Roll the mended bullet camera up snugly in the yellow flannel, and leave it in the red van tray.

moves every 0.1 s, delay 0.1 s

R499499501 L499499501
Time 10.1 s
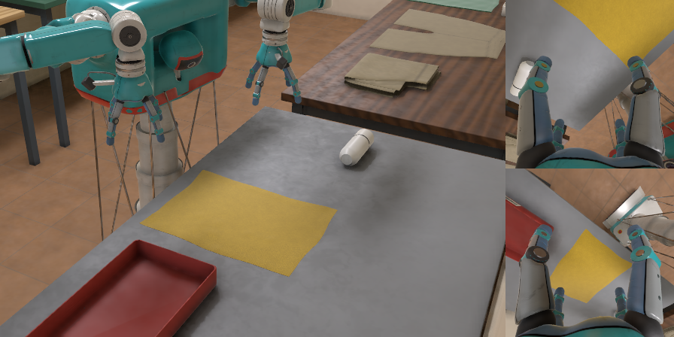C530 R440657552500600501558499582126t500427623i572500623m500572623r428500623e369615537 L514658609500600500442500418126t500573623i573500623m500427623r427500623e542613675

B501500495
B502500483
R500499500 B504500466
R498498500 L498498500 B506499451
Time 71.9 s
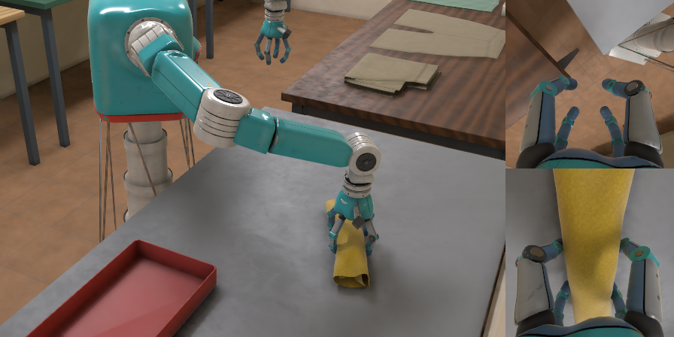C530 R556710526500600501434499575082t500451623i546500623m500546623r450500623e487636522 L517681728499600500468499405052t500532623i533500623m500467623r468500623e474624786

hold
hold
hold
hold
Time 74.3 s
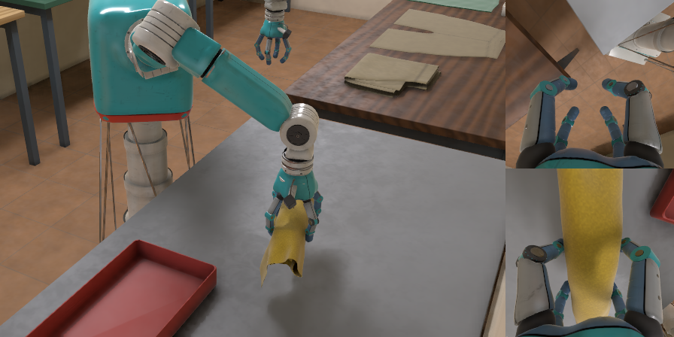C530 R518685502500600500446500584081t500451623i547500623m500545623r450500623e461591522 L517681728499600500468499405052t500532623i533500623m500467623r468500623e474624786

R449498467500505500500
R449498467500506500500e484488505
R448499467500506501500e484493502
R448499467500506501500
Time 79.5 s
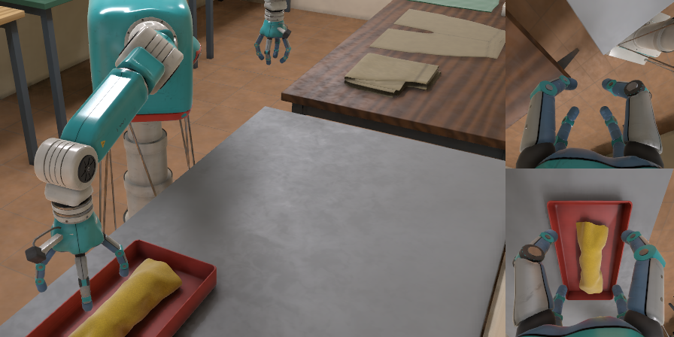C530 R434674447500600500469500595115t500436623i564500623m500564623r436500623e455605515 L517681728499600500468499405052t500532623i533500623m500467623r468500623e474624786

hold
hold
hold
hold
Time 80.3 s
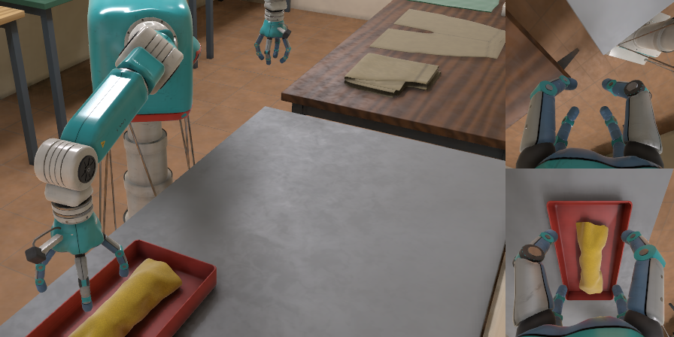C530 R434674447500600500469500595115t500436623i564500623m500564623r436500623e455605515 L517680728499600500468499405052t500532623i533500623m500467623r468500623e474624786

hold
hold
hold
hold
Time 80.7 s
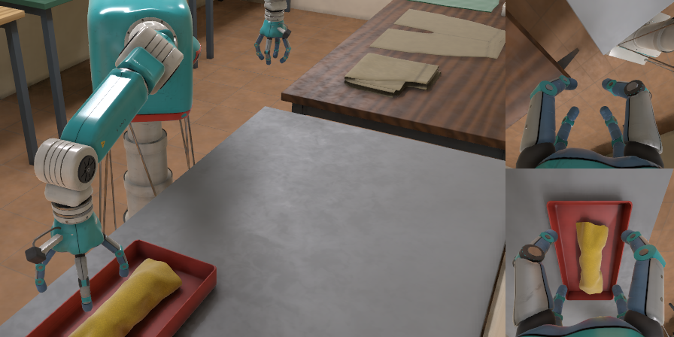C530 R434674447500600500469500595115t500436623i564500623m500564623r436500623e455605515 L517680728499600500468499405052t500532623i533500623m500467623r468500623e474624786

done
